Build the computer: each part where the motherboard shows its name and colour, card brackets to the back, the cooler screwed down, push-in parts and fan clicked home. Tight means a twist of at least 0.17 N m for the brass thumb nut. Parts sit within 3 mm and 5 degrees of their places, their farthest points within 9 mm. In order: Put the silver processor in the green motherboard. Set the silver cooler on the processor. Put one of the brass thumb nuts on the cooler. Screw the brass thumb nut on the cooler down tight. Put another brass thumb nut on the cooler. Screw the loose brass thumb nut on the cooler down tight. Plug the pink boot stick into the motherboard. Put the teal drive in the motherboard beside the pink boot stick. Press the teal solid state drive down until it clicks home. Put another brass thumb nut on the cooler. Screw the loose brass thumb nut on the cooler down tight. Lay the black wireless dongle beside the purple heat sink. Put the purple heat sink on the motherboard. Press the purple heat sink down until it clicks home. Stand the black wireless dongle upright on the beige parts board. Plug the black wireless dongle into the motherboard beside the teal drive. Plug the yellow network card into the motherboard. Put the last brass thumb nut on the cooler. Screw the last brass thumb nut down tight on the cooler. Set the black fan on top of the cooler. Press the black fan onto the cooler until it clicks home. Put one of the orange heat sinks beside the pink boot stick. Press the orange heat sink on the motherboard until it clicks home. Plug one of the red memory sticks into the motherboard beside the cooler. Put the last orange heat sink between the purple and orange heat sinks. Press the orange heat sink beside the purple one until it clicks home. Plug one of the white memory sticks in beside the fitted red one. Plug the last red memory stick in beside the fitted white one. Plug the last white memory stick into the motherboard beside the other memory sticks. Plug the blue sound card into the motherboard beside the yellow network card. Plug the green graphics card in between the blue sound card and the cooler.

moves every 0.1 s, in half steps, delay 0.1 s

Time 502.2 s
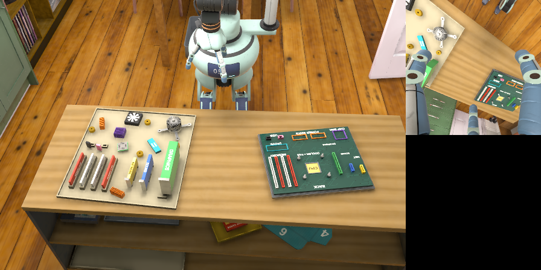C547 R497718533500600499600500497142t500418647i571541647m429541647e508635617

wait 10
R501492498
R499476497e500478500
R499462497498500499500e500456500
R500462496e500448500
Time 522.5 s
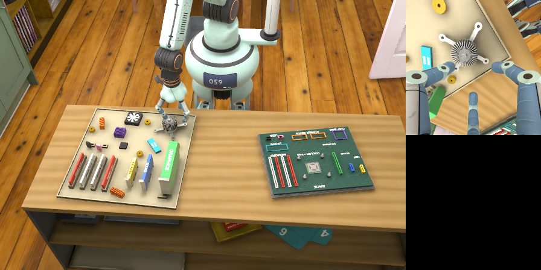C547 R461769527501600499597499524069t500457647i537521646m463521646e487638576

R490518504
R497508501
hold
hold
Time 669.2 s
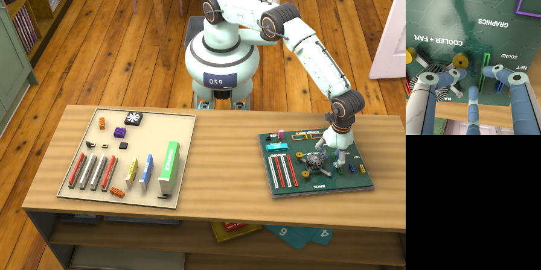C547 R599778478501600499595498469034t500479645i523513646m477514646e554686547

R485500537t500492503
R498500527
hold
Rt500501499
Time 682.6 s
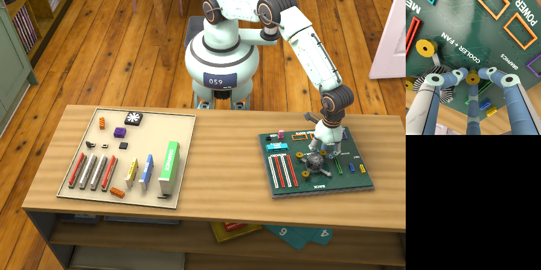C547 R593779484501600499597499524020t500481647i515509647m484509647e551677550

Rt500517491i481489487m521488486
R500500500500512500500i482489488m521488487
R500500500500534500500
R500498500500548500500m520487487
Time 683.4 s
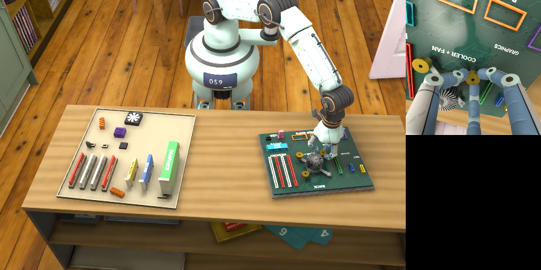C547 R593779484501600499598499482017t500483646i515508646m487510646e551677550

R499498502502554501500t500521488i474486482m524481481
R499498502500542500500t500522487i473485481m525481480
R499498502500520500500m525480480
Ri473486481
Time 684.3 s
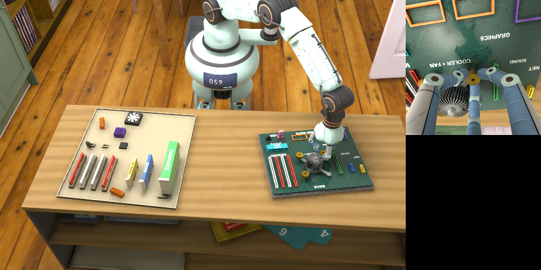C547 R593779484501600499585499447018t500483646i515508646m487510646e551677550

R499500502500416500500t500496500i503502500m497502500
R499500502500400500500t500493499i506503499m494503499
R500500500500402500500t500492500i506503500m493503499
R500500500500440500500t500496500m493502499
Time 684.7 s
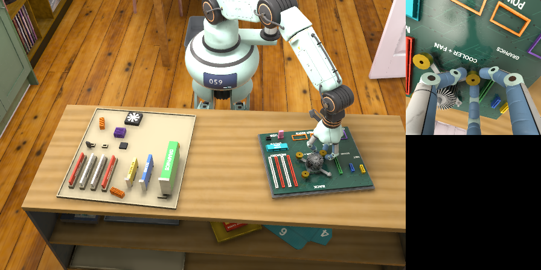C547 R593779484501600499600499506028t500477646i519511646m482513646e551677550

R500500500500478500500m496500501
Rm499499501
hold
Rt500504500i496498500m504497500
Rm505497500
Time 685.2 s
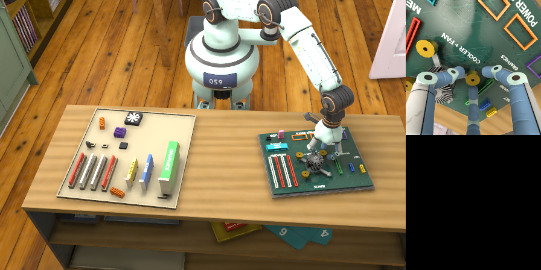C547 R593779484501600499597499524035t500474646i522512646m477513647e551677550

hold
Rt500504500i496498500m505497500
Rt500504501i496498501m505497500
Rm505497500
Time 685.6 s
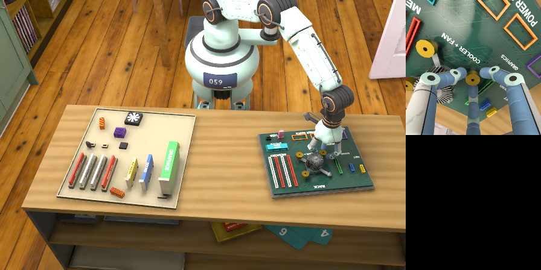C547 R593779484501600499597499524026t500479646i518510646m482510647e551677550

Rt500504500i496498500m500500499
Rt500500499i494497499m500500499
Rt500509496i489493494m513493494
Rt500516492i481489488m522487488
R500500500500504500500t500518491i480488486m524486486
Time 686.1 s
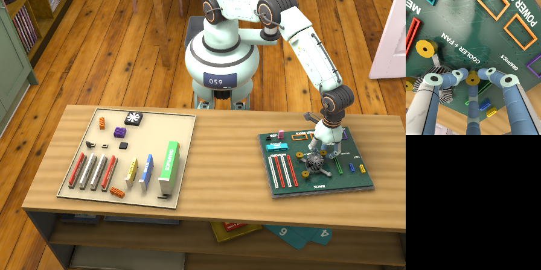C547 R593779484501600499597499524019t500482646i514508647m484509647e551677550

R500500500500522500500t500517492m522487487
R500500500500542500500
R500498500500552500500m520486487
R499498502500554500500t500518491i478489486m520484486
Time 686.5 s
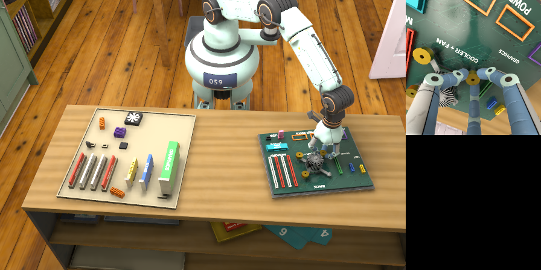C547 R593779484501600499600499503017t500482646i515507646m487511646e551677550

R499500502500556500500t500520490i474488484m521481484
R499498502500554500500t500522488i472487481m523479481
R499498502500556500500t500523487i470487479m524478480
R499500502500554500500
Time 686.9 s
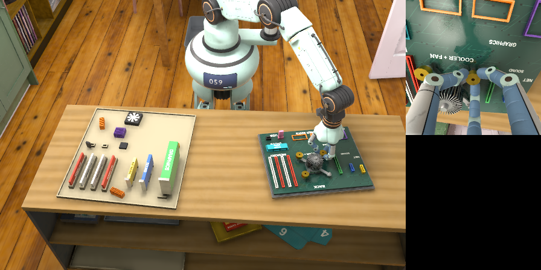C547 R593779484501600499593499463017t500483646i515506646m488511646e551677550

R499498502501534498500m523477480
hold
hold
R501498503500498500500t500518491i476490486m520484486
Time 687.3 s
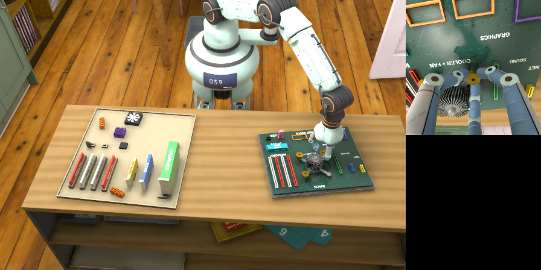C547 R593779484501600499584498446017t500483646i515506646m488511646e551677550

R501498503500488500500t500506497i491497496m506493496
R501498503500452500500t500499500i501500500m499500500
R501500503500416500500t500497500i503501500m497501500
R499500502499398502500t500495500i504501500m497503500
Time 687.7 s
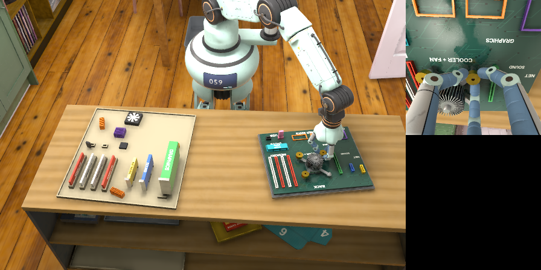C547 R593779484501600499595498468020t500481646i516508647m486511647e551677550

R499500502499402502500t500492500i508504500m492504500
R500500500500440500500t500494500i505505500m491502500
R500500500500478500500t500497500m494500500
hold
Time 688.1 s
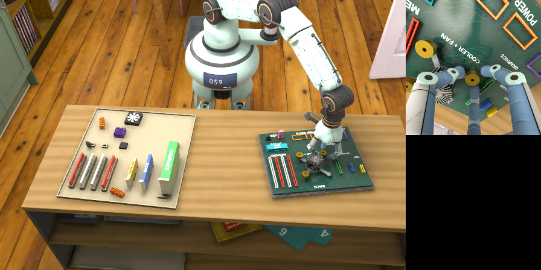C547 R593779484501600499597499524035t500474646i522511647m479514647e551677550

Ri500501500m500499500
Rt500505500i495498500m504497500
hold
Ri495498500m504497500
Rt500505500i495497500m504497500
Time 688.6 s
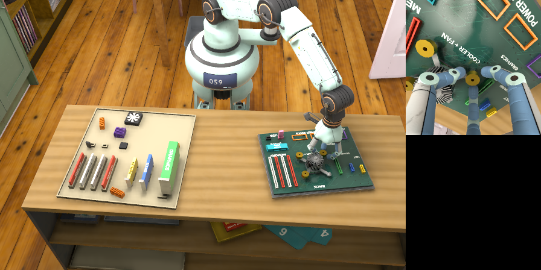C547 R593779484501600499597500524030t500477646i520511647m480512647e551677550

Ri495497500m504497500
Rt500505500i495497500m505497500
Rt500499500i495497500m501500500
R500500500t500505498i494496497m506496497
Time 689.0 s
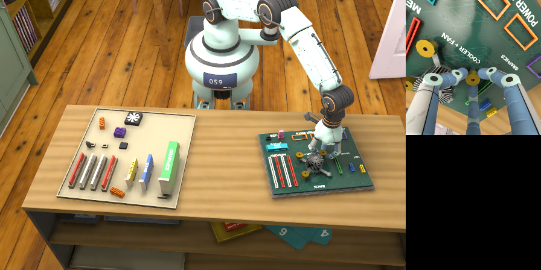C547 R593779484501600499597500524021t500481647i515509647m483510647e551677550

Rt500514493i483490489m517490490
Rt500518491i479488485m522487486
R500500500500504500500i480489487
R500498500500522500500
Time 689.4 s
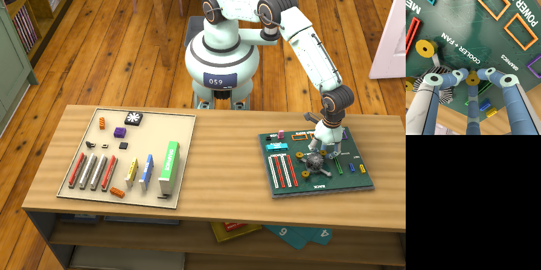C547 R593779484501600499597500524018t500482646i513508646m484508646e551677550

R500498500500542500500m521489488
R500498500500552500500m520488488
R500498500501556498500
R500498500501556498500i478493487m518485488
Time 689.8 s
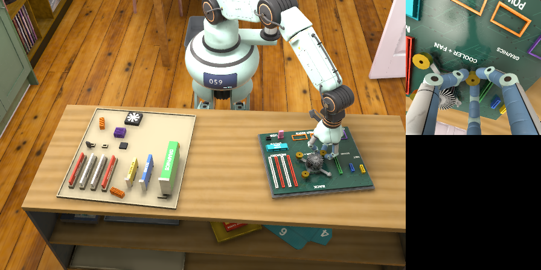C547 R593779484501600499600499493017t500483646i515504646m486511646e551677550

R500498500500554500500
R500498500500554500500t500516492i475496486m516480487
R500498500500552500500t500518491i472496484m517477485
R500498500500532500500t500520489i469497482m519474482
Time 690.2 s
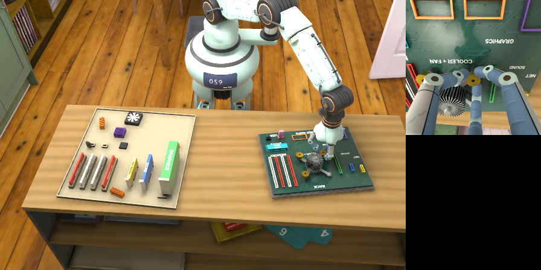C547 R593779484501600499589499454017t500484646i515501645m489514646e551677550

Rt500521488i468497480m519472481
Ri468498481m518471481
R501498498500502500500i467499481m518470480
hold
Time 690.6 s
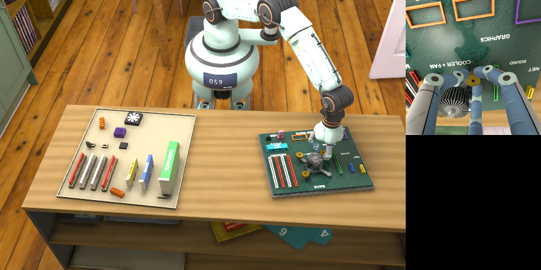C547 R593779485501600499584499446016t500484645i515501645m490514645e551677550

Rt501521488i467501481m517469480
Rt501516492i474498486m516476485
R500494500t500506498i491499497m506493497
R500492500t500499500i501500500m499501500
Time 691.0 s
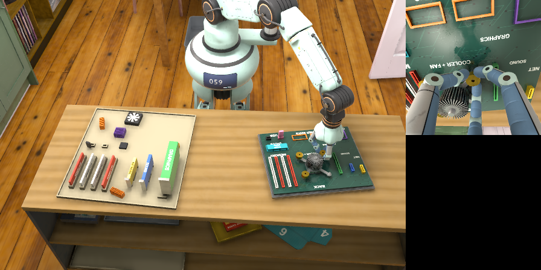C547 R593779485501600499584499446017t500483646i515501645m489514646e551677550

R500486500t500497500i503502500m497502500
R500474500t500495499i503503499m495502499
R498454499t500492500i507509500m491501500
R494438500t500494501i506510501m492499501
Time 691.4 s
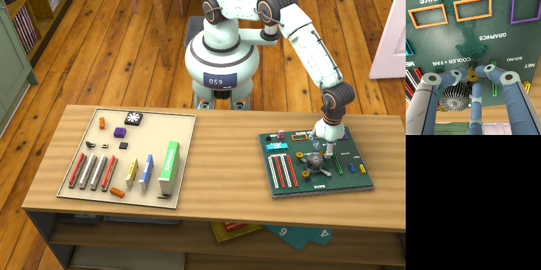C547 R593775484501600499584499445024t500479646i518502645m486516645e551675551

R478424502i504508501m494497501
R457420505i501505501m497497501
R435436507500498500500m498498500
R415456507
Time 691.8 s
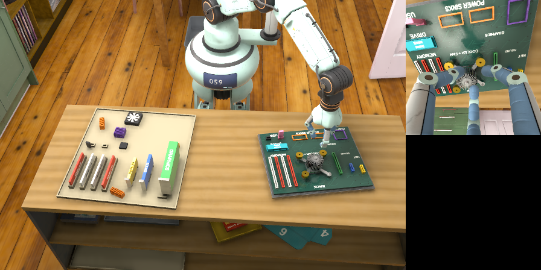C547 R587759485501600499584498446035t500474647i523512646m479514647e546665554

R400476508502498501500
R389492510502498501500
R390502510502496501500
R388504512
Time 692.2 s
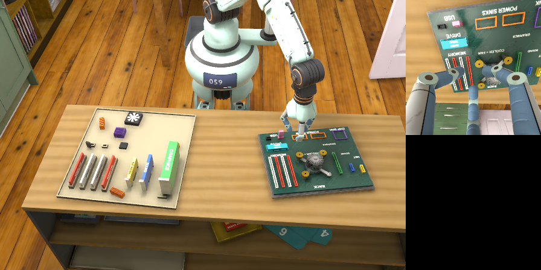C547 R564754487501600499585498447035t500474647i523512647m478513646e534654558

R390504510499498502500
R386504511499498502500
R390504510
R390504510502498501500
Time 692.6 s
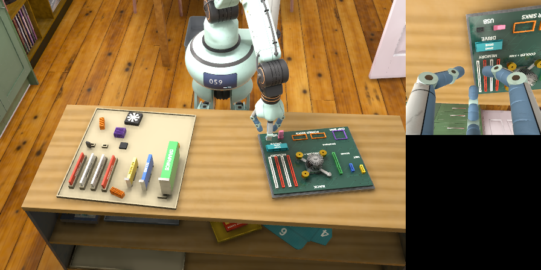C547 R540755490501600499586498449035t500474647i523512647m478513646e523647561

R390504510501496503500
R391504509
R389504510500498500500
R387504509500498500500
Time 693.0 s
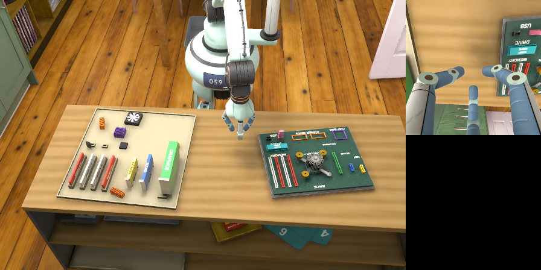C547 R516756492501600499587499451035t500474647i523512647m478513646e512644563

R389504510
R389504510499498502500
R389504510499496502500
R389506510
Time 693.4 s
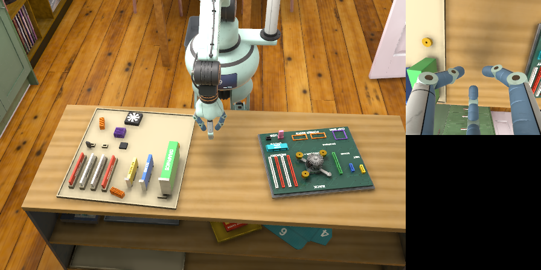C547 R491757494501600499588499452035t500474647i523512647m478513646e502643564

R390506510
R389504510502498501500
R389504510
R389506510499498502500
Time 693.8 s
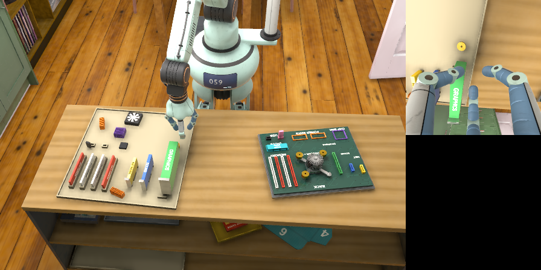C547 R464758497501600500589499454035t500474647i523512647m478513646e488646564

R390504510499496502500
R391504509
R389504510499498502500
R389506510499498502500
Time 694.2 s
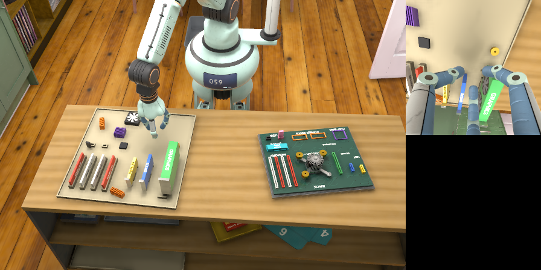C547 R443759499501600499590499455035t500474647i523512647m478513646e479649564

R389504510499498502500
R389504510
R389504510499498502500
R391506509
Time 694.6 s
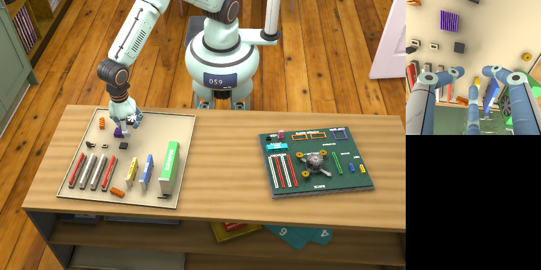C547 R418760502500600499590499457035t500474647i523512647m478513646e467656563

R387508509499498502500
R387510509499496502500
R391516509
R398526509500498500500
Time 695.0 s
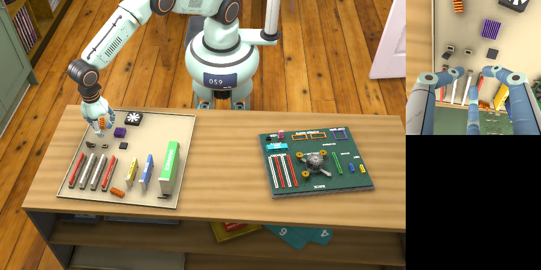C547 R394762504500600499591500459035t500474647i523512647m478513646e454669563

R418540506
R445548504
R471540502
R489528500
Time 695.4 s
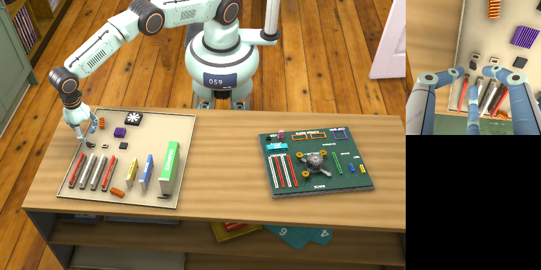C547 R378770506501600500591499459035t500474647i523512647m478513646e442687562

R498514499
hold
hold
hold
R502504501t500504499i494497498m504497499
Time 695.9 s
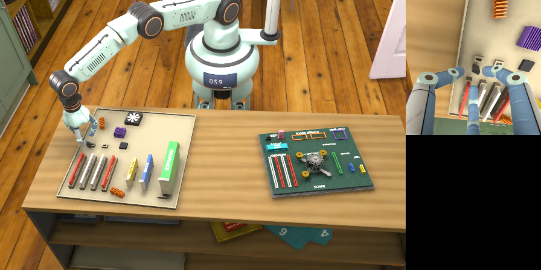C547 R378773506500600499591500459035t500474647i523512647m478513646e441690562

R502510501t500519492i477487488m522487489
R503518499499500502500t500505498i493497497m506497498
R503526499t500518491i479488487m521488487
R502526501t500493504i508505506m492505505
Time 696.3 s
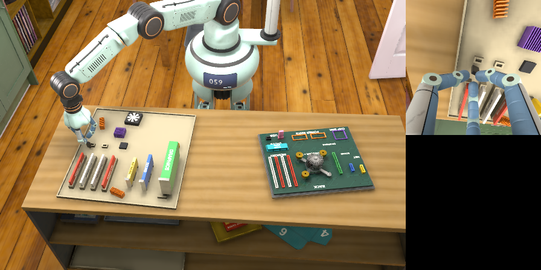C547 R378775506500600499591500459007t500486642i509505640m491505641e442690562

R499526502t500504499i495497499m506496498
R500520500t500489506i512508507m489507507
R500520500i513508507m487507507
R500522500i515510508m485509508
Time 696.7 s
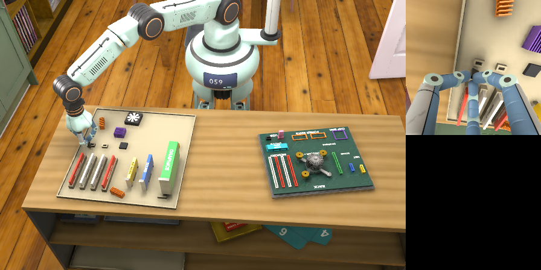C547 R378779506499600498591500459004t500486643i507503640m493504640e441692562

Ri518511509m482510509
Ri520512510m480511510
Ri522513510m477512510
R503522499i525514511m475512511
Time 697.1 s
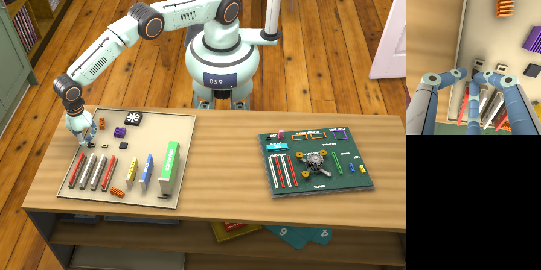C547 R378778506499600498591500459010t500479647i507505640m493506641e441692562

R502518501i519509507m475512509
R500510504i497497499m484510506
R498474499i490494496m501500500
R502460501i489494496m512494497
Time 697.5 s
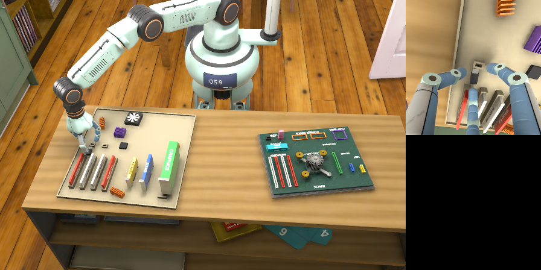C547 R378780506500600499591500459045t500479647i529517650m467518651e441692562

R503468499m515492496
R498480499m512494496
R498490499
hold
